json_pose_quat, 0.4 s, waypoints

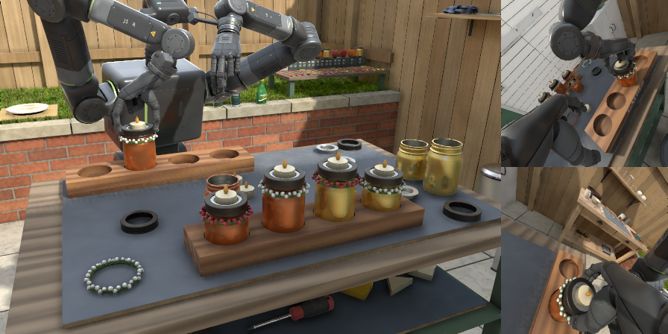R 364 -190 1005, -1 -2 -100, -53 -85 2, 68, tips 14 5 124, 25 88 125, 7 89 125, -10 43 56, -22 41 51. L 361 53 1078, 1 -1 -100, -75 66 -1, 75, tips 15 -2 124, 24 -91 125, 6 -92 125, -10 -41 66, -21 -39 60. Base. Camera 1336 -567 1290, -75 55 -36, 59 81 0
{"right": {"position": [0.364, -0.190, 1.005], "rotation": [0.009, 0.961, -0.278, -0.001], "gripper": 0.068, "thumb": [0.014, 0.005, 0.124], "index": [0.025, 0.088, 0.125], "middle": [0.007, 0.089, 0.125], "ring": [-0.010, 0.043, 0.056], "little": [-0.022, 0.041, 0.051]}, "left": {"position": [0.361, 0.053, 1.078], "rotation": [0.004, -0.410, 0.912, -0.006], "gripper": 0.075, "thumb": [0.015, -0.002, 0.124], "index": [0.024, -0.091, 0.125], "middle": [0.006, -0.092, 0.125], "ring": [-0.010, -0.041, 0.066], "little": [-0.021, -0.039, 0.060]}, "base": [0.000, 0.000, 0.000]}

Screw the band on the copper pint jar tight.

{"right": {"position": [0.364, -0.189, 1.006], "rotation": [0.008, 0.960, -0.280, 0.001], "gripper": 0.075, "thumb": [0.013, 0.001, 0.124], "index": [0.025, 0.093, 0.125], "middle": [0.007, 0.094, 0.125], "ring": [-0.010, 0.042, 0.056], "little": [-0.021, 0.041, 0.051]}, "left": {"rotation": [0.003, -0.410, 0.912, -0.009], "gripper": 0.074, "index": [0.024, -0.092, 0.125]}, "base": [0.000, 0.000, -0.001]}
